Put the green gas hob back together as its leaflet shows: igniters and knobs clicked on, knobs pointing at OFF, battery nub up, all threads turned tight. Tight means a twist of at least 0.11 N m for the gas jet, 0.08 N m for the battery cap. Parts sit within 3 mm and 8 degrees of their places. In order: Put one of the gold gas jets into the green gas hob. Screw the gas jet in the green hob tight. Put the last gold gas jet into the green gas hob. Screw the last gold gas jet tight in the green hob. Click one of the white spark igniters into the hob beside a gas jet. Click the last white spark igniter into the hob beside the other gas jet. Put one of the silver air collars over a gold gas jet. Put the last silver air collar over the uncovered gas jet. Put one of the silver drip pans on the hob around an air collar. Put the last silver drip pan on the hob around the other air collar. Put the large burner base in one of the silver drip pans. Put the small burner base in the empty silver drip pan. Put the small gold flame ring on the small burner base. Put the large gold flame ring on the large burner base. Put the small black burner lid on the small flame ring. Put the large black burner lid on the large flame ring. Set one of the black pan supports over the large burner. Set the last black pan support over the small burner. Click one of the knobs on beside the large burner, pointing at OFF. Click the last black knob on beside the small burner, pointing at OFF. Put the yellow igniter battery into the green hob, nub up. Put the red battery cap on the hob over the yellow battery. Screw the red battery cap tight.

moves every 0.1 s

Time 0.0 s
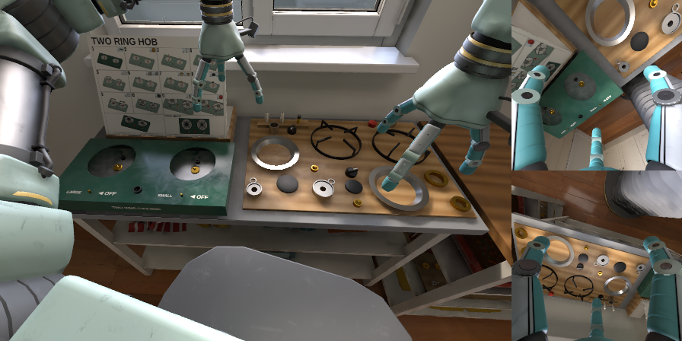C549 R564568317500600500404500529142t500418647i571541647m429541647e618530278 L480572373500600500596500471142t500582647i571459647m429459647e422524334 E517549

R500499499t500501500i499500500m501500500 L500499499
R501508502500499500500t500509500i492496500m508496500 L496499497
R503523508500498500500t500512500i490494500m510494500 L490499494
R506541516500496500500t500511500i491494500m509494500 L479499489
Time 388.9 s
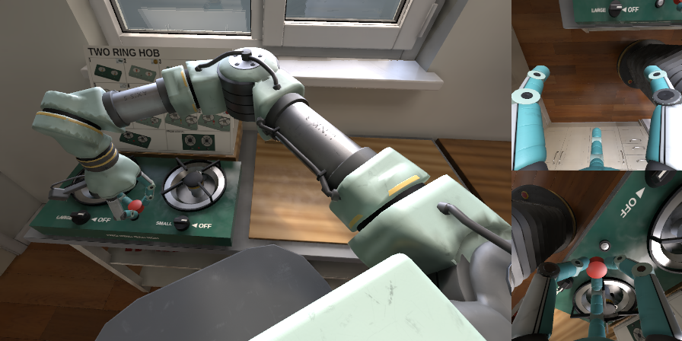C549 R428613322500600499491501600025t500479646i518510646m483510646e497546336 L373570281500600500590500543142t500582647i571459647m429459647e360528214 E475549

B501503500
B505509500
B507514500
Ri482488489m517488490 B506512500
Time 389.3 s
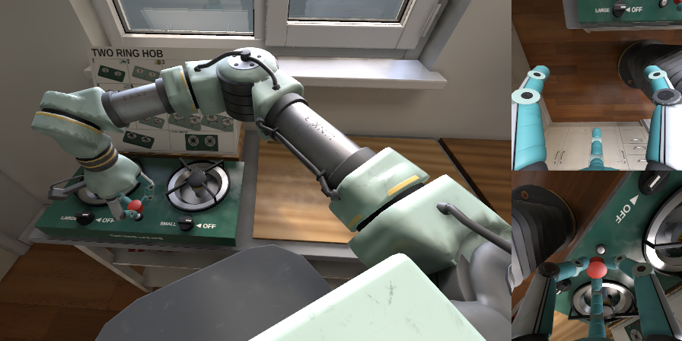C549 R427613322500600499490501600025t500479646i518510646m483510646e496546336 L372570281500600500590500543142t500582647i571459647m429459647e360528214 E475549

hold
R504497499
hold
hold
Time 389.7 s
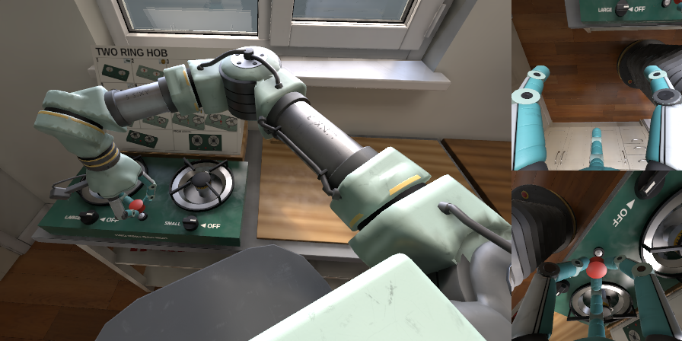C549 R428612322500600499491501600025t500479646i518510646m483509646e497546337 L373570281500600500590500543142t500582647i571459647m429459647e360528215 E475549

hold
hold
hold
hold
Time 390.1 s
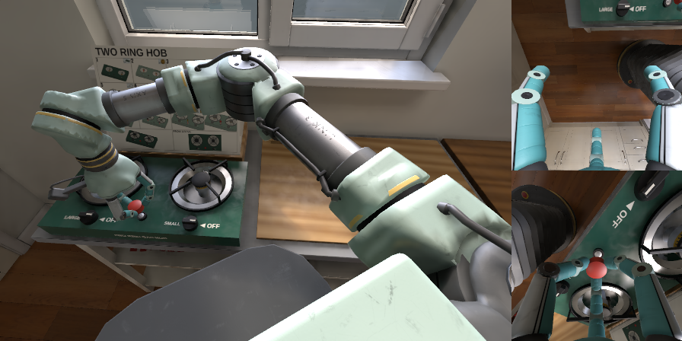C549 R428613322500600499490501600025t500479646i518510646m483509646e497546336 L373571281500600500590500543142t500582647i571459647m429459647e361528214 E475549

hold
hold
hold
hold
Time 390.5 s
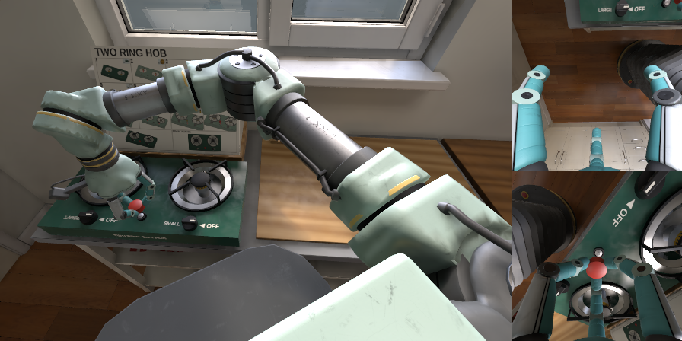C549 R428613322500600499491501600025t500479646i518510646m483509646e497546336 L373570281500600500590500543142t500582647i571459647m429459647e360528214 E475549

hold
hold
hold
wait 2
R500508500500500501500
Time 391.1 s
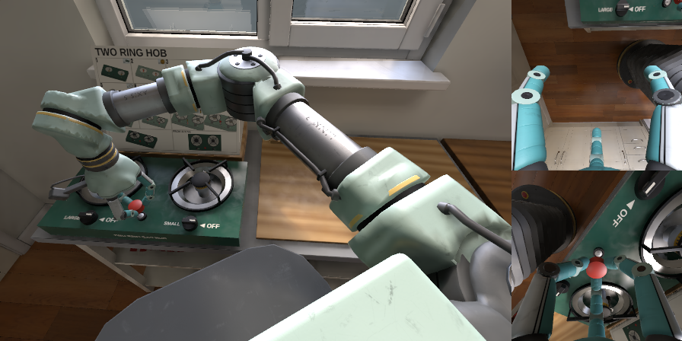C549 R428613322500600499491501600025t500479646i518510646m483509646e497546336 L373570281500600500590500543142t500582647i571459647m429459647e360528214 E475549

R498516500
R498522501500500501500
R499519500
R501516500
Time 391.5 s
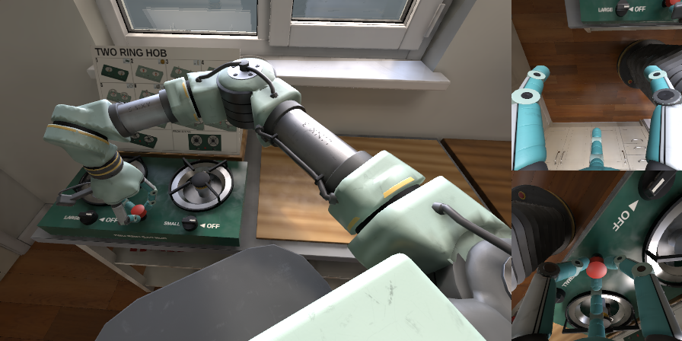C549 R427619322499600499491501600025t500479646i518510646m483509646e496551336 L373570281500600500590500543142t500582647i571459647m429459647e360528214 E475549

R501511499500504501500
R501506499500524501500
R502503499500546500500
R502500499500562500500t500514493i484488491m515491492e498515499
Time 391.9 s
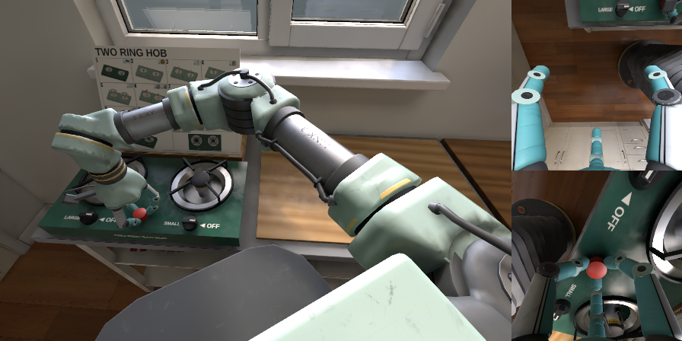C549 R426622322498600499515501599025t500479646i518510645m483509646e496554336 L373570281500600500590500543142t500582647i571459647m429459647e360528215 E475549

R502500499500568500500t500516493i483487490m517490491
R502500499500569500500
R502500499500570500500i482488490m517489491
R501500499500569500500e497517497
